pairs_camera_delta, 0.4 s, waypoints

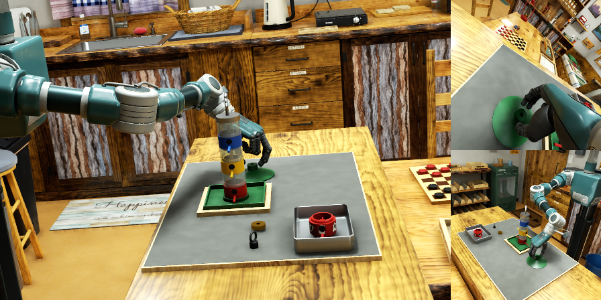R 70 27 1873, 10 95 30, 96 -1 -28, 36, tips 15 21 124, 23 72 126, 6 73 125, -10 40 66, -22 39 59. Base. Camera 644, -10 -95 -30

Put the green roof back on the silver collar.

position x=+1 y=+11 z=+4 rotation rx=+0.0 ry=+0.0 rz=+0.1 grip=-17 thumb thumb_x=+0 thumb_y=+7 thumb_z=+0 index index_x=+0 index_y=-10 index_z=+0 middle middle_x=+0 middle_y=-9 middle_z=+0 ring ring_x=+0 ring_y=+0 ring_z=+0 little little_x=+0 little_y=+0 little_z=+0
